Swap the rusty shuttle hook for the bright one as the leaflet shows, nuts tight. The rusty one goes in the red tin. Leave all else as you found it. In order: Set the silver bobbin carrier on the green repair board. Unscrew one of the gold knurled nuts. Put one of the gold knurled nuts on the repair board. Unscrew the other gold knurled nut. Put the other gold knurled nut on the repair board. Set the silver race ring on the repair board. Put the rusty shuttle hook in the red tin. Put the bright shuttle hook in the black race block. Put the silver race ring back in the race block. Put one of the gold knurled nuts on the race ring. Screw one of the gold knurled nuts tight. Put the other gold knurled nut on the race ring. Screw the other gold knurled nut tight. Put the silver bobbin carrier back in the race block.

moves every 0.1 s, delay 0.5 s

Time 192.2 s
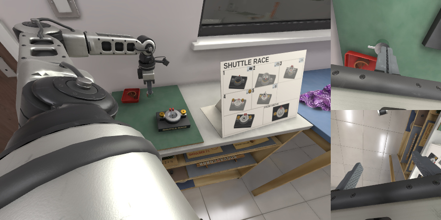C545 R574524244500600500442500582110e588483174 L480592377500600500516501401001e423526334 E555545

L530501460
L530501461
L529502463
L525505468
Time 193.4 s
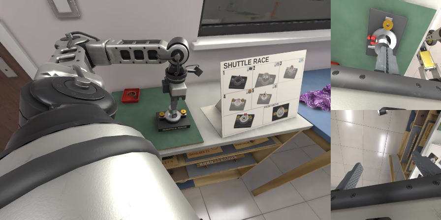C545 R574524244500600500442500582110e588483174 L508589340499600500516500401001e436536343 E555545

L501505500
L501506500
L501505500
L500505500
L500506500
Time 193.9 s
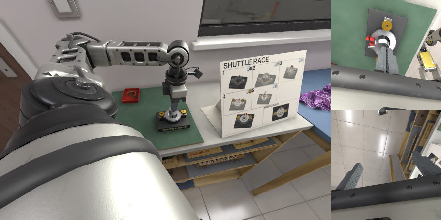C545 R574524244500600500442500582110e588483174 L508590340500600500516500401001e436536343 E555545

L500506500
L500505500
L500505500
L500506500
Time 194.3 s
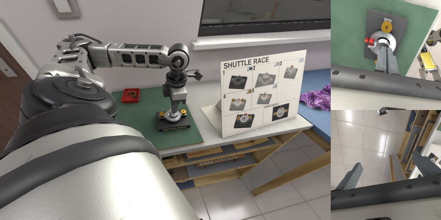C545 R574524244500600500442500582110e588483174 L508592340499600500516500401001e436536343 E555545

L500506500
L500505500
L500505500
L500505500
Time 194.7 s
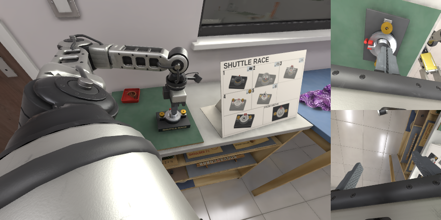C545 R574524244500600500442500582110e588483174 L508594340499600500516500401001e436537343 E555545

hold
hold
L500501500500500500518
hold
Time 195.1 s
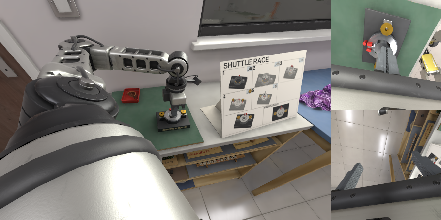C545 R574524244500600500442500582110e588483174 L508597340499600500516500401001e436537343 E555545

hold
hold
L500498500
L500488500
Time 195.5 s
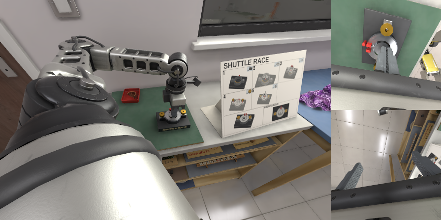C545 R574524244500600500442500582110e588483174 L508598340500600500516500401019e436538343 E555545

L500478500
L499470499
L498465497500500500540
L496461493500500500540
L494461490499500500540
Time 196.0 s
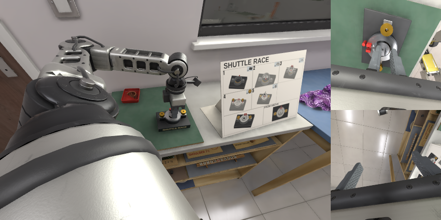C545 R574524244500600500442500582110e588483174 L508596340499600500516500401019e436537343 E555545

L495469491499500500540
L496480494500500500533
L498491497
hold
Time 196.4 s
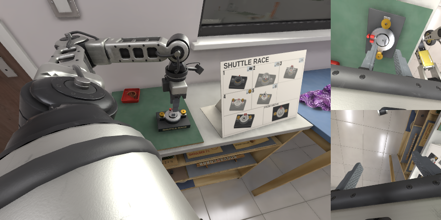C545 R574524244500600500442500582110e588483174 L507583339500600501516501401052e436535343 E555545

hold
hold
hold
hold
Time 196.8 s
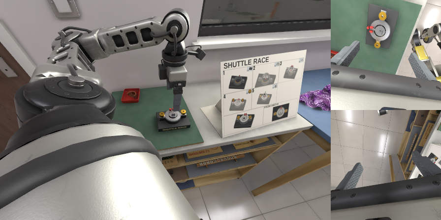C545 R574524244500600500442500582110e588483174 L505571336500600500516500401110e435533343 E555545

hold
hold
hold
hold
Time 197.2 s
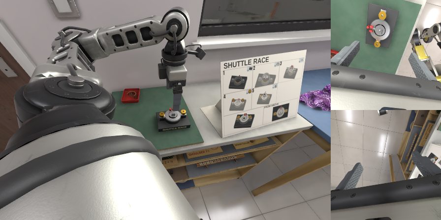C545 R574524244500600500442500582110e588483174 L505571336500600500516500401110e435533343 E555545

hold
hold
hold
hold
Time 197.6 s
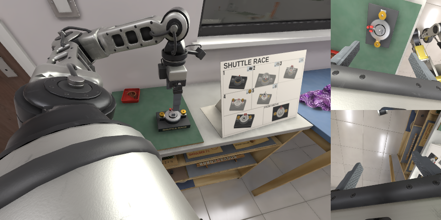C545 R574524244500600500442500582110e588483174 L505571336500600500516500401110e435533343 E555545

done
